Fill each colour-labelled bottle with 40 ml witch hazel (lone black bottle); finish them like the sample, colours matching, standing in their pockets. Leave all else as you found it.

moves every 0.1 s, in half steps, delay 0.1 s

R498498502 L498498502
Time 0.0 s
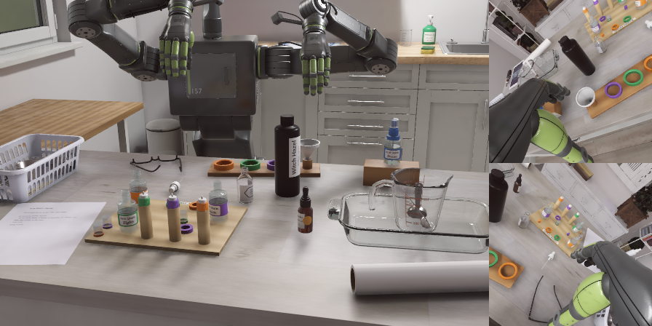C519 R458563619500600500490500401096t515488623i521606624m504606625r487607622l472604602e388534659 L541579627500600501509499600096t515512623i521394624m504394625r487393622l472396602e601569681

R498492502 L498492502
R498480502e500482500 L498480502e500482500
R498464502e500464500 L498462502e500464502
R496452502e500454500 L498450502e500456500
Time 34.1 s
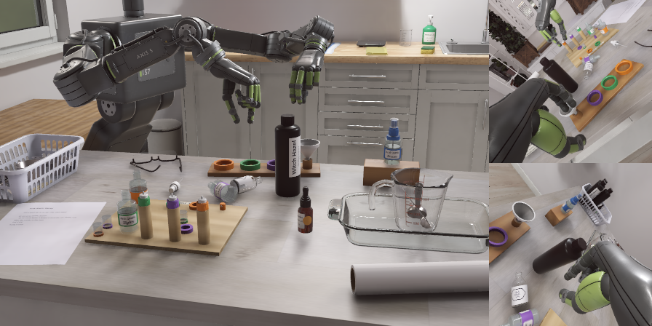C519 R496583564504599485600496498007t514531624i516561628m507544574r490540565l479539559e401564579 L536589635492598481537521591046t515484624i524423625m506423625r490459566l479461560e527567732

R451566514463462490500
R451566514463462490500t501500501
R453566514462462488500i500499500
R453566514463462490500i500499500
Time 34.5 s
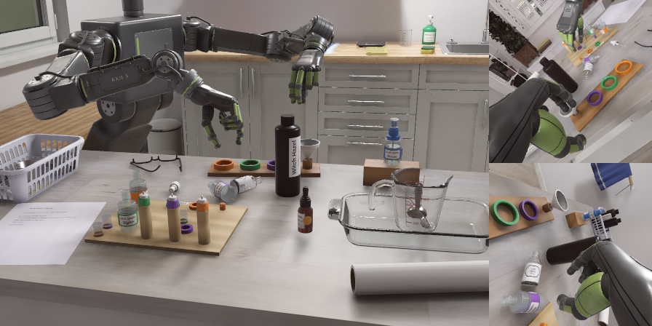C519 R485599566521589459595493532021t514522624i515572626m507544574r490540566l478539560e382571578 L536589635492598481537521591046t515484624i524423625m506423625r490459566l479461560e527567732

R455560512467466492500
R459554511471468491500
R471540508477478493500
R483524506485486496500t500501500i499499500
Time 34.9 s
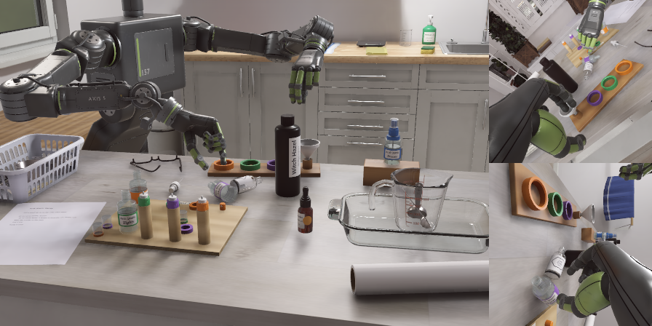C519 R476612567538575445583498555020t515522625i516571626m507544574r490540566l478539560e366572581 L536589634492598481537521591046t515484624i524423625m506423625r490459566l479461560e527567732

R493508505
hold
hold
R500498502
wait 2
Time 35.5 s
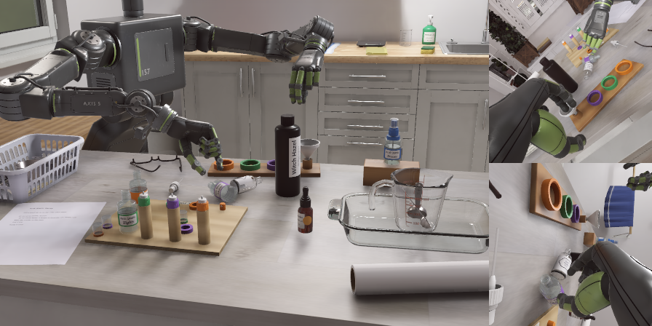C519 R475614567541572444581500559019t515523625i515571626m507544574r490540566l478539560e363572582 L536589634492598481537521591046t515484624i524423625m506423625r490459566l479461560e527567732

R500508500
R502520498
R502530498
R502534498
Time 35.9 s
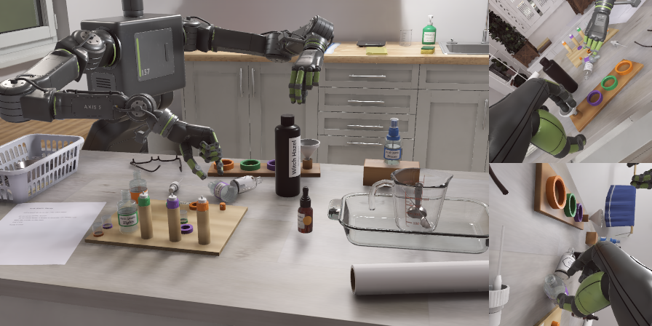C519 R476617566541572444581500559019t515523625i515571626m507544574r490540566l478539560e363573582 L536589634492598481537521591046t515484624i524423625m506423625r490459566l479461560e527567732

R502530500
R500522502
R498510502
hold
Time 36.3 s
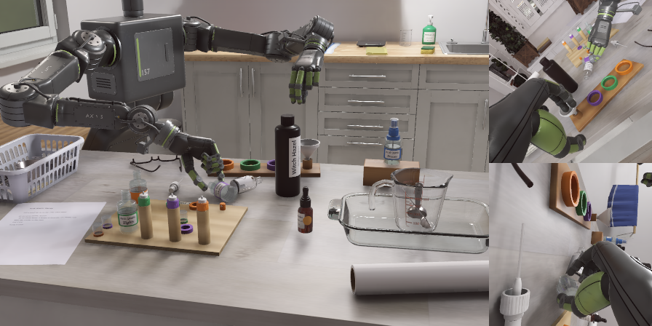C519 R476623566541572444581500559019t515523625i515571626m507544574r490540566l478539560e364576582 L536589634492598481537521591046t515484624i524423625m506423625r490459566l479461560e527567732

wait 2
Rt500506500i500492500
R500496502500498500500
Ri501491499
Rt500505500i501491499
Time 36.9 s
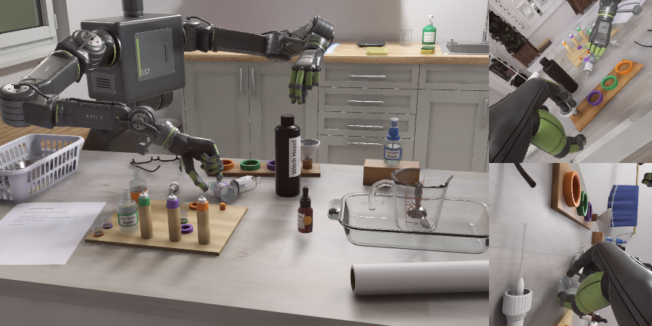C519 R476623566541572444581500559012t515527625i515565626m507544574r490540566l478539560e364576582 L536589634492598481537521591046t515484624i524423625m506423625r490459566l479461560e527567732

R499498504500498500500t500505500
Ri501495500
Rt500504499i500497499
R500496502t501510497i502490497m500500498r500501498l501500498
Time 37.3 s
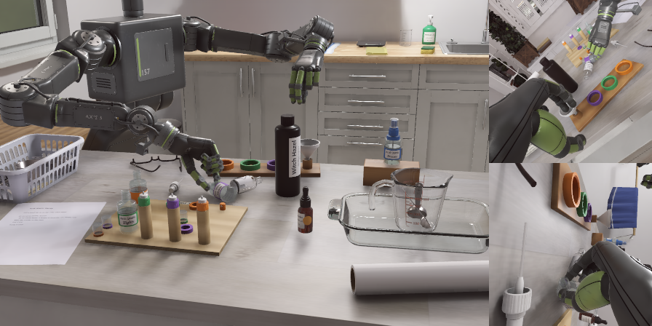C519 R476623566542572445580500560006t515530625i516559626m507544574r490540566l478539560e364575582 L536589634492598481537521591046t515484624i524423625m506423625r490459566l479461560e527567732

R499488504t502516494i503484493m500500497r500500497
R497474506t502517494i503483493m500500497l501500497
R495460509t502518494i503482493m500500497r500500497
R493450511498502500500t501516495i502486495m500500497r500500497l501500497
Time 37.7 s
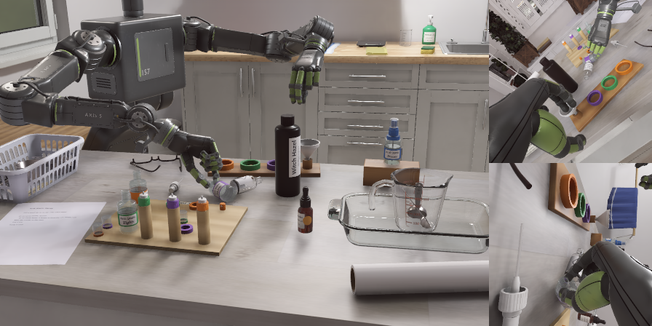C519 R476621566542572445580500560003t515532624i516557625m507544571r490540564l479539558e363574582 L536589634492598481537521591046t515484624i524423625m506423625r490459566l479461560e527567732

R493456511t501510497i501491497m500500497r500500497
R495468509500502500500t501508498i501493498m500500497r500500497l500500498
R499482504m500500497r500500497l500500498
Rt500509498i501491498m500500497l500500498
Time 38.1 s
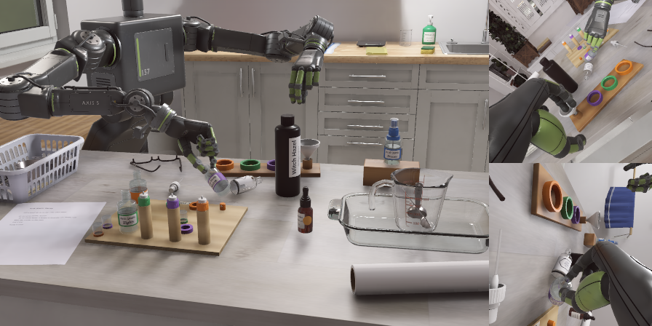C519 R474613568541572444581500559003t516532624i516557625m507544568r490540560l479539555e362572582 L536589635492598481537521591046t515484624i524423625m506423625r490459566l479461560e527567732

Rt500511497i501489496m500500497r500501498l500501498
Rt501512496i502487495m500500497
Rt501515495i503485494m500501498r500501499l500501499
R500494504502500502500t501517495i503484494r500501499l500501499
